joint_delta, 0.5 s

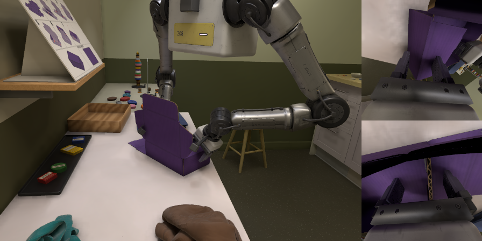R joints -25 28 -46 118 -3 -79 48, 119 -137 16, 6 0 -100, 9 -100 0, 90. L joints -34 29 -40 126 18 -59 46, 90 72 77, 5 -51 -86, 8 -85 51, 52. Torso joints 491. Base. Camera 703 710 507, -60 -73 -33, -78 62 4

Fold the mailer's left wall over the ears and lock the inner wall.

R499498498489497509501501 L513417477483327326540501 T499 B500500500
